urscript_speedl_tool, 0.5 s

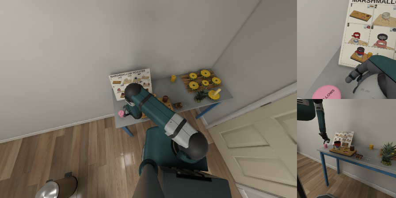R -242 923 370, -60 80 -10, -16 0 99, 47, tips 15 4 125, 16 89 126, 6 44 74. Base. Camera 1871, 0 87 49, 100 0 0

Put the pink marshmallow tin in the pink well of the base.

speedl(in_tool([0.016, -0.002, 0.068, 0.05, 0.00, -0.06]), a=5)
rq_move(130)
set_thumb([0.000, 0.000, 0.000])
set_index([0.000, 0.000, 0.000])
set_middle([0.000, 0.000, 0.000])
set_base([0.000, 0.000, 0.000])
